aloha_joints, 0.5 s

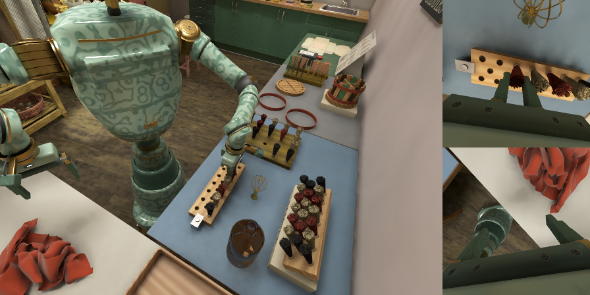R joints 118 83 -120 135 -123 100 -159, 314 -341 206, 0 0 -100, 0 -100 0, 110. L joints 62 33 -67 90 101 -115 116, 489 178 95, 1 1 -100, 44 -90 0, 24. Torso joints 413. Base. Camera 827 -157 710, -54 44 -72, 57 82 6
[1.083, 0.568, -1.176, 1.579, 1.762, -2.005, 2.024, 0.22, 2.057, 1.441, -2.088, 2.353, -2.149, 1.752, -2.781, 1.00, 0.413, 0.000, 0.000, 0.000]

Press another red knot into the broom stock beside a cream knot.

[1.086, 0.567, -1.176, 1.578, 1.768, -2.010, 2.026, 0.36, 2.056, 1.440, -2.089, 2.352, -2.149, 1.750, -2.780, 1.00, 0.414, 0.000, 0.000, 0.000]
